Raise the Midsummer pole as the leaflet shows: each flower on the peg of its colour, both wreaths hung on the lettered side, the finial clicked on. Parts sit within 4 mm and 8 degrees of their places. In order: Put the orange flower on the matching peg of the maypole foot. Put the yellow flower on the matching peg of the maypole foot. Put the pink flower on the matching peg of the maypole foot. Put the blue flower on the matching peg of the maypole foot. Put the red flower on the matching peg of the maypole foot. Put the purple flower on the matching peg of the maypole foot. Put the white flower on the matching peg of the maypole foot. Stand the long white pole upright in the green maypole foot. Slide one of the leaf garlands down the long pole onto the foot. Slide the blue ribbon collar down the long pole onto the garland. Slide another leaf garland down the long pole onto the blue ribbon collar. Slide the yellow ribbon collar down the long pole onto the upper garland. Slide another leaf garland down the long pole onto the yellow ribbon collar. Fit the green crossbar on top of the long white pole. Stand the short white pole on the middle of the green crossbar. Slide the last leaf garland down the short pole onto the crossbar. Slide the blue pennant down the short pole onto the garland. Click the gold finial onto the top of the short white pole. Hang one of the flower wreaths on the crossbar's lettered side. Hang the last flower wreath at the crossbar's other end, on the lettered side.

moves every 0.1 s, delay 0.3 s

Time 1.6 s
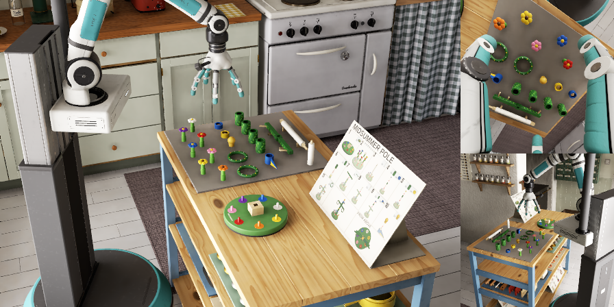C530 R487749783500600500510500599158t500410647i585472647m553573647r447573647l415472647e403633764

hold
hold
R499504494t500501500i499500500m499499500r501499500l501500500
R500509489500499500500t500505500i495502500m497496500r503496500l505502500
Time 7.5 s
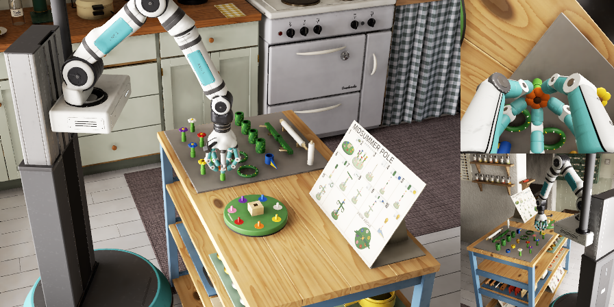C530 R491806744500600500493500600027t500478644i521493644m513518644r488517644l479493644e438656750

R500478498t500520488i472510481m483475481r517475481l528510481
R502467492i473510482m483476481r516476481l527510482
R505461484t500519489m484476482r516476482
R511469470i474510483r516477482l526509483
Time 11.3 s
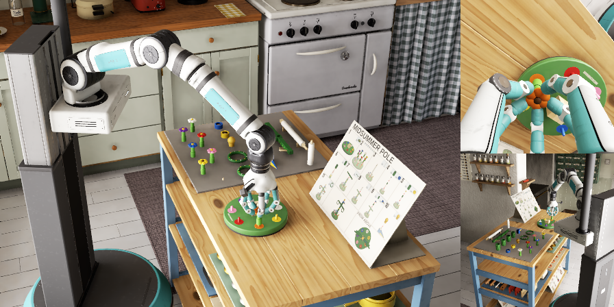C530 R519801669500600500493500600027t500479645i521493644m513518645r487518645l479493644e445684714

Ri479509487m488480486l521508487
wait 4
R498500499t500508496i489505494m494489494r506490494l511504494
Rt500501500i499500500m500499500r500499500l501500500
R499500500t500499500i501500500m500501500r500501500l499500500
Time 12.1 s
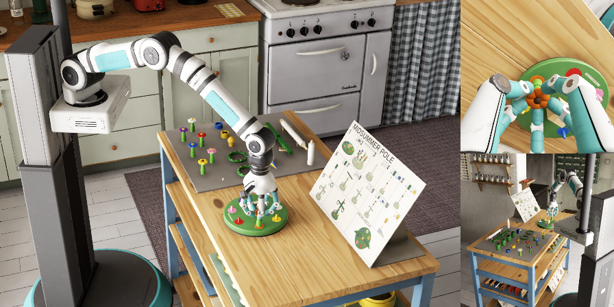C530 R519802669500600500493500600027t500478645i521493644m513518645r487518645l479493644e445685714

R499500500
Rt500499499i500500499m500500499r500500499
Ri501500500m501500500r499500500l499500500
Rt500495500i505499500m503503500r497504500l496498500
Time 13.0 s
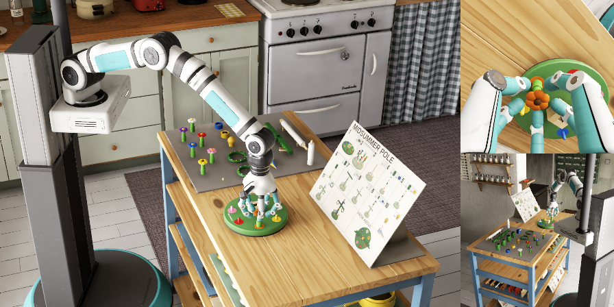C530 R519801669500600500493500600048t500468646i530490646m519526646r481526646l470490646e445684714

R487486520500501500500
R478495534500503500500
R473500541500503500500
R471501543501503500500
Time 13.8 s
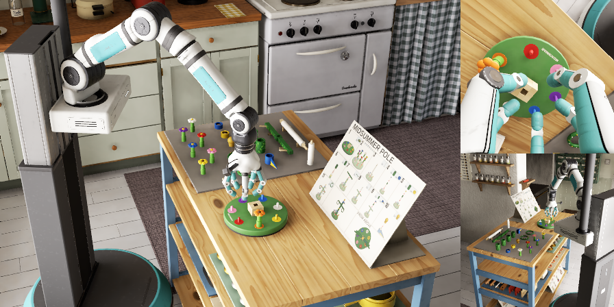C530 R505794692501600500498500600053t500465647i533489647m521528647r480528646l467489646e437662726

R471501544501503500500
R471502543500503500500
R471502543500503500500
R471502543501503501500
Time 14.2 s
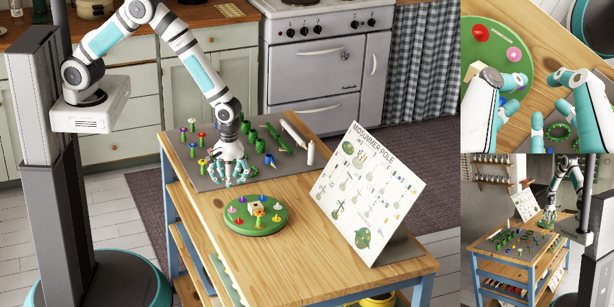C530 R493795712500600500504500600053t500465647i533489647m521528647r480528646l467489646e432653735

R471502543501503501500
R471502543501504500500
R472501542500504500500
R474501538500503500500
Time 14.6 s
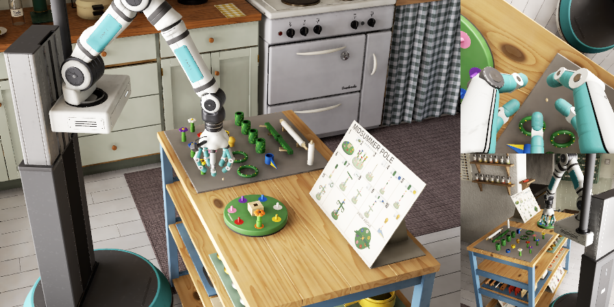C530 R481796732500600500509500600053t500465647i533489647m521528647r480528646l467489646e428647745

R480501529501502500500
R487501519
R493500509
hold
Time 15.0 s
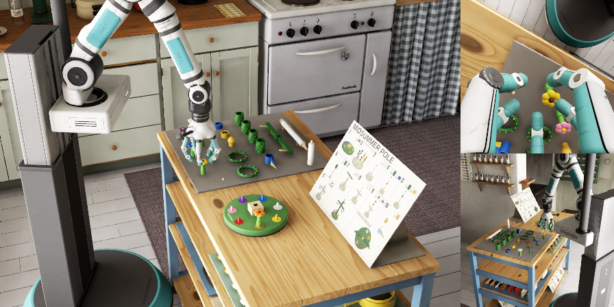C530 R471797749501600499514501599053t500465647i533489647m521528647r480528646l467489646e424644753

hold
hold
hold
R504507506t500502500i498501500m499499500l500500501
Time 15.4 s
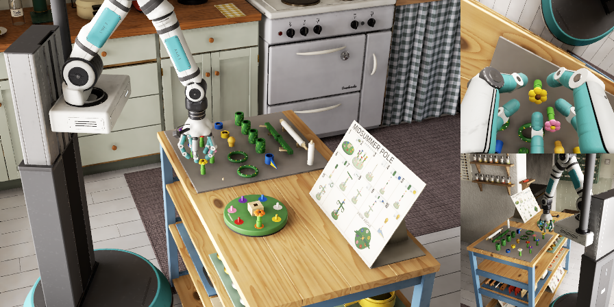C530 R470797752500600500514500599053t500465647i533489647m521528647r480528646l467489646e424643754

R508515512500501500500t500506500i495502500m497496500r503497501l504501501
R507519510t500509500i492503500m495493500r505494500l507502500
R503519504500500500500t500505500i495501500m494492500r506491500l510503500
R500512500t500505500i495501500m497496500r503495500l505502500
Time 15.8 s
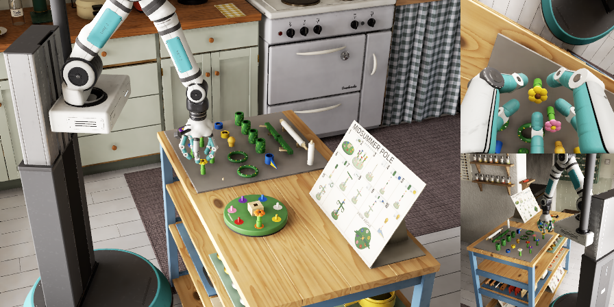C530 R472801754500600500514500599050t500468647i531490647m520527647r480527646l467489647e428646756

Rt500504500i495501500m497496500r503496500l505502500
Rt500504499i495502498m497496498r503497498l504501498
Rt500510496i487505494m491488494r508489494l514504494
Rt500501500i499501500m499499500r501499500l501500500
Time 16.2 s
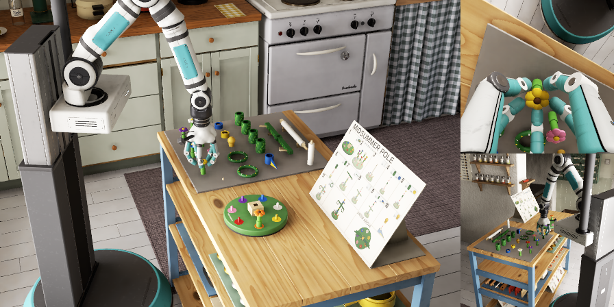C530 R473806756500600500514500599034t500475647i525492647m515520647r485520647l475492647e432650756

Rt500504498i495502498m497496498r503496498l504502498
Rt500508497i490503496m493491495r507491496l509503496
R499497500t500509496i489503495m493490494r508490494l510504495
R499488500t500507497i490502496m494491495r507492495l509503496
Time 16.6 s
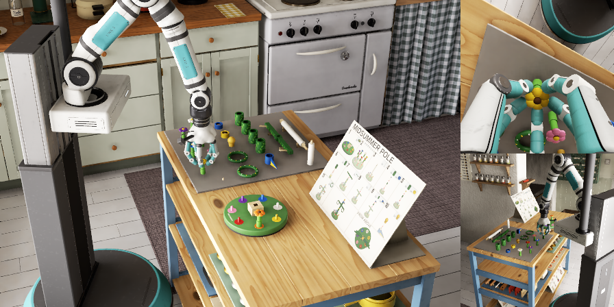C530 R473806756500600500514500599031t500477647i522493646m514519647r486519646l478493646e432650756

R500477498t500505498i493501497m495494497r505495497l505502498
R505466492t500503498i496501498m497496498r503497498l503501499
R512461483m497497498
R522470471l503501499
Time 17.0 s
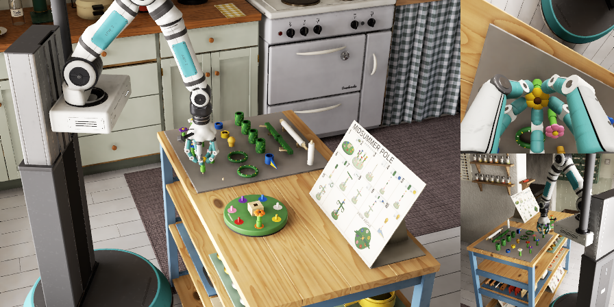C530 R473801756500600500514500599029t500477646i522493646m514518646r487518646l479493646e428647756

R530485462t500504498i495501498m496495497r504496498l504501498
R535494458t500507497i491502496m494492495r506493496l508502496
R535496457t500508497i489503495m493491495r507491495l510503495
R534496457m492491495
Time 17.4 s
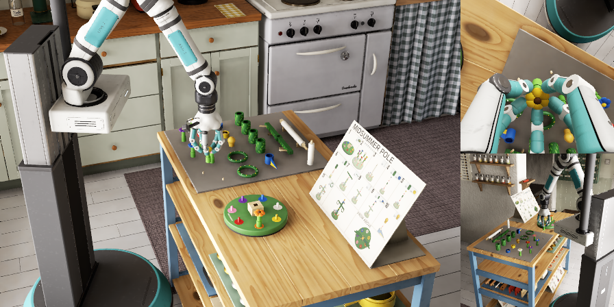C530 R482789744500600500514500599030t500477646i522493646m514518646r486519646l478493646e423643751

R533496458
R533496458m493492495r507492495l509503496
R534496458t500507497i491502496m494492496r506493496l508503497
R534496458t500504498i495501498m496496497r504496497l504501498
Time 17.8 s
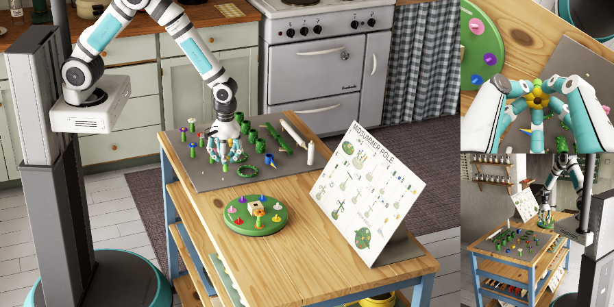C530 R497787725500600500515500599029t500477646i522493646m513518646r486518646l479493646e430650742

R534496457r504496498
R534496457
R534496458l505502498
R534496459t500506497i492501497m495493497r506494496l507502497
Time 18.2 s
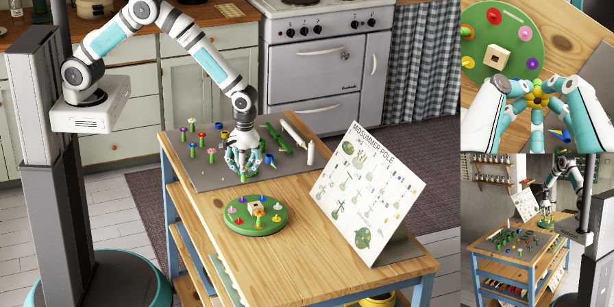C530 R512786705499600500515500599030t500477646i522493646m514518646r486518646l479493646e438660733

R533499459t500507497i491502496m494492496r507493495l508503496
R529510464
R523520471r506493496
R513523484l507502497
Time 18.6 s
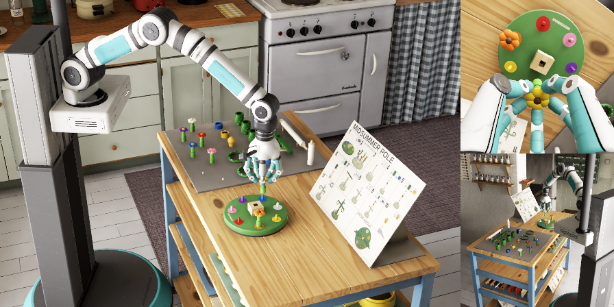C530 R527785686499600500514500599029t500477646i522493646m514518646r487518646l479493646e445675724

R504521495
R500511500t500505498i493501497m495494497r505495497l506502498
Ri494501498m496495498r504496498l504501499
R499499501t500504498l504501498
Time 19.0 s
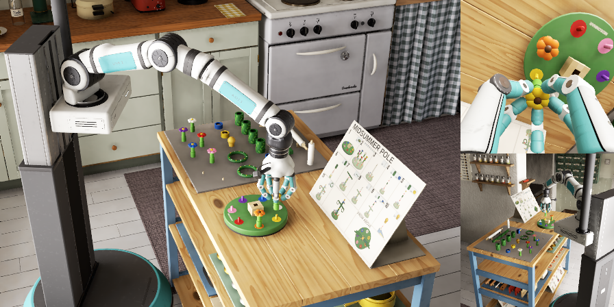C530 R533794678499600500514500599029t500477646i522493646m514518646r487518646l479493645e450690719

Ri495501498m496496497
Rm496496497r504497498l504501498
hold
R499500500r504496498
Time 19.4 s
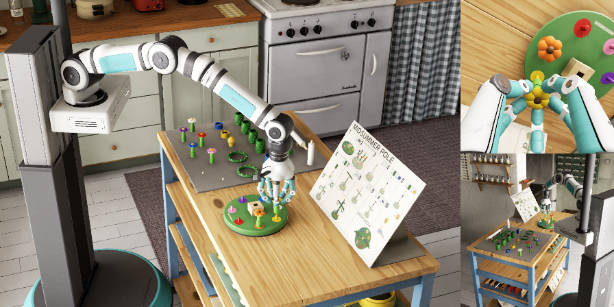C530 R533795678500600500515500599030t500477646i522493646m514518647r486519646l479493646e450690719

R498503500i494501497m495495497l505501498
R498506501
R499509501r505495497
R499511500t500505498
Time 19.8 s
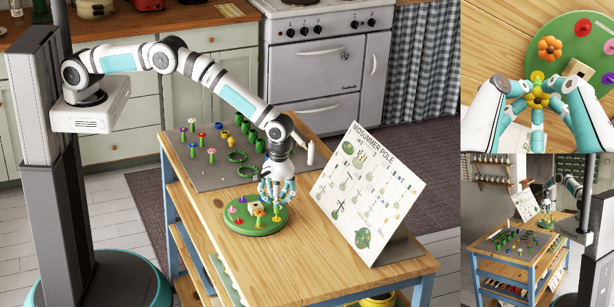C530 R533796678500600500515500599030t500477646i522493646m514518646r487519646l479493646e450691719

R499511500
R499509500i493502497
hold
hold
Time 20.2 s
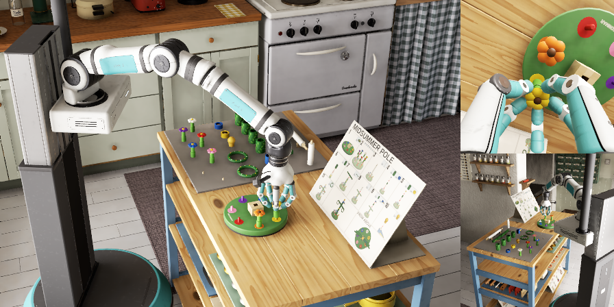C530 R533801678500600500515500599030t500477646i522493646m514518646r487519646l479493646e451694719

hold
R498499500t500504498i495501498m496496498r504496498l504501498
R499500500t500501499i498500499m499499499r501499499l501500499
R499500500t500499500i501500500m501500500r500501500l499500500
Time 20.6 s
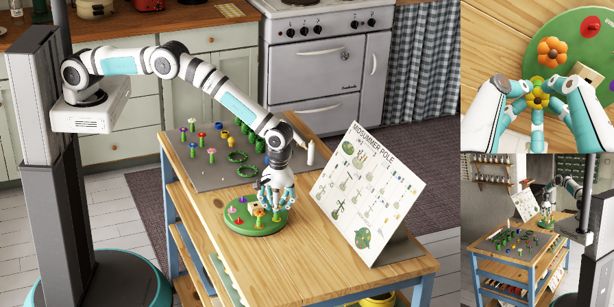C530 R533802678500600500515500599030t500477646i522493646m514519646r487519646l479493646e451694719

Rm500501500
Rt500499500i501500500m500501500r500501500l499500500
R499498500t500499500i501499500m501501500r499501500
R499491500t500497500i503499500m502503500r498502500l497499500
R499483501t500493500i506498500m504505500r496505500l493498500
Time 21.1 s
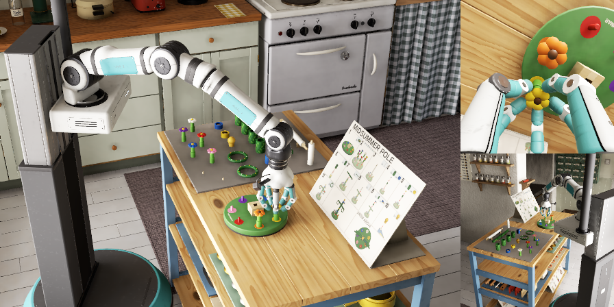C530 R533802678500600500515500599033t500476646i523493646m515520646r486520646l477493646e451694719

R497478503t500491500i509497500m505507500r495507500l491497501
R494478507m504506500
R486486520500501500500t500496500r497504500
R477495535500502500500l498499500
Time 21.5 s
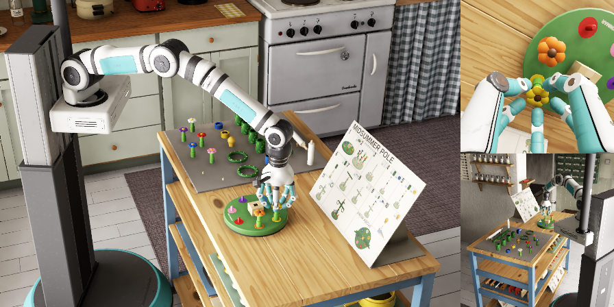C530 R533798678500600500515500599041t500471646i527491646m517523646r483523646l473492646e450690719

R472500543500503500500
R471501545500503500500l499499500
R471501545501503500500
R471501544501503501500
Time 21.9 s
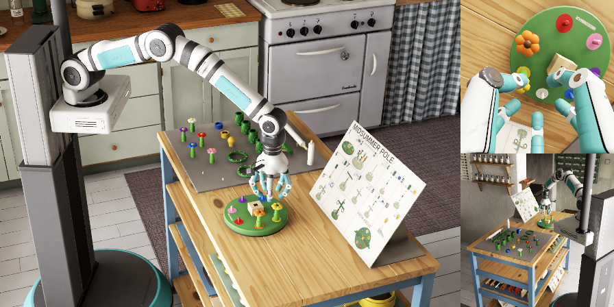C530 R526793689500600500517500599053t500465646i533489646m520528646r480528646l468490646e446675726

R470501544500503501500
R470501544500503500500
R470501544501503500500
R471501544501503501500
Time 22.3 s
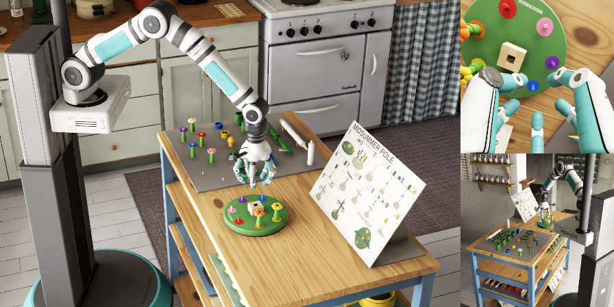C530 R514794709500600500521500598053t500465646i533489646m520528646r480528646l467489646e441663736

R471502544500503501500
R471502544500503500500
R470501544501503500500
R470501544501503500500
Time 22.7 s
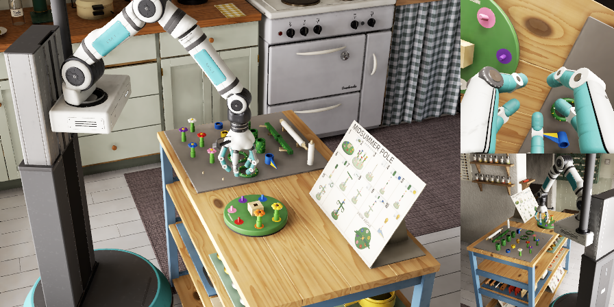C530 R502795730500600500526500597053t500465646i533489646m520528646r480528646l467489646e436655745

R471501544500503500500
R471501543500503500500
R472502542501502500500
R474501539501502501500
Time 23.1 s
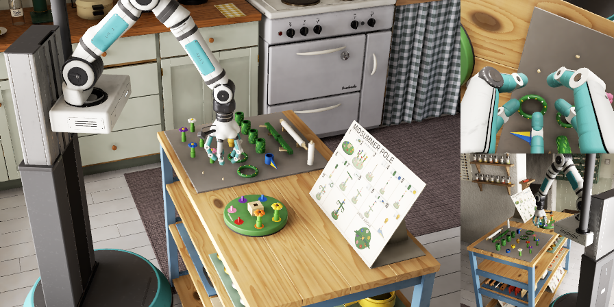C530 R490796750500600499531500595053t500465646i533489646m520528646r480528646l467489646e431649755

R479501529501502501500
R486500519501501500500
R493500509501501500500
R497499502
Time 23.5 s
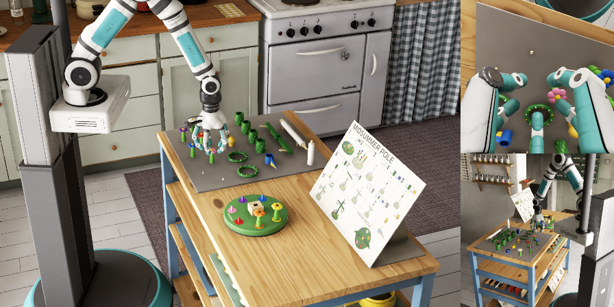C530 R479797769500600499534501594053t500465646i533489646m520528646r480528646l467489646e428646764

hold
hold
hold
hold
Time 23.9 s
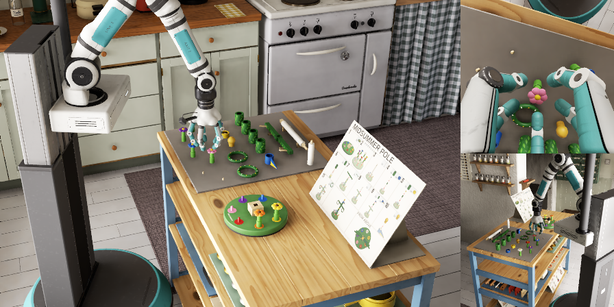C530 R477797773500600500536500593053t500465646i533489646m520528646r480528646l467489646e427646765

R506507504t500503500i498501500m498498500r502497500l503501500
R511514508t500506500i494502500m496495500r504495500l506502500
R510518507t500509500i491503500m494492500r506492500l509503500
R505518503t500503500i498501500m499498500r501498500l502501500
R500511500t500509497i488504495m492489495r508489495l513504495
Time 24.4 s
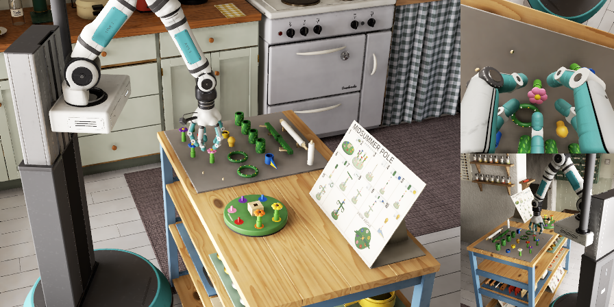C530 R479800774500600500535500594051t500467646i532489646m520527646r480527646l468489646e431649766

Rt500501500i499500500m499499500r501499500l501501500
Rt500503501i498501501m498498501r502497501l503501501
Rt500504498i494502498m496494497r503495498l507502497
Rt500518490i476508486m485479485r515479485l525508485
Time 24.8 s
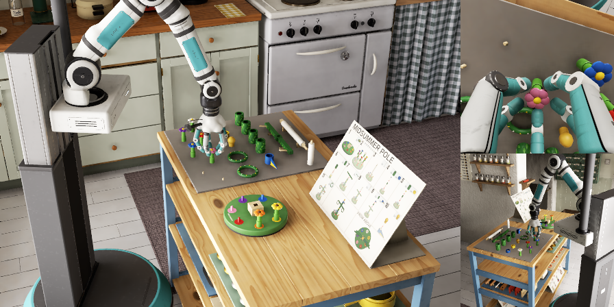C530 R481806776500600500535500594032t500476645i523492644m514519645r486519645l477492645e435653767

Rt500526484i466511476m479471475r521471475l534511475
Rt500522487i471510480m482475480r518476480l529509480
R499498499t500520488i473509482m484476482r517477482l528508481
R499488499t500519489i475509483m485477483r516479483l527507483
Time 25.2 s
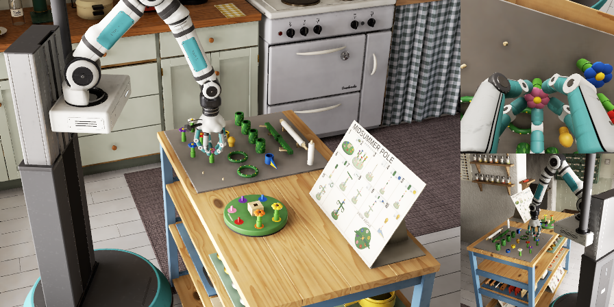C530 R481806776500600500535500594027t500478645i521493645m512518645r488517645l479494645e435653767

R500477498t500518490i475509485m486478485r515479485l526507484
R501465491i476509485m486479485r515480485l525507485
R503460480r514480485
R507470465t500517491i477509486m486479486r514481486l524506486
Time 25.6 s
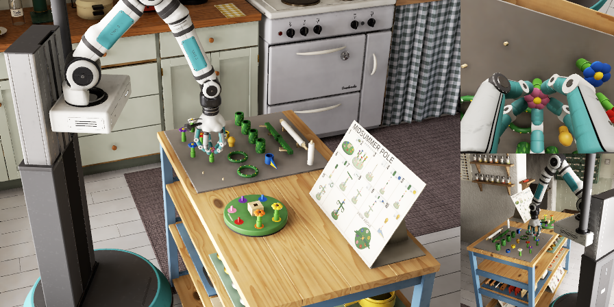C530 R481803775500600500535500594027t500478645i521493644m512518644r488517644l479494645e431650767

R511485452
R513493447i478508486m487480486l523506486
R512495447t500516492i478508487m487481487r513482488
R512495447i479508487m488481487l522505487
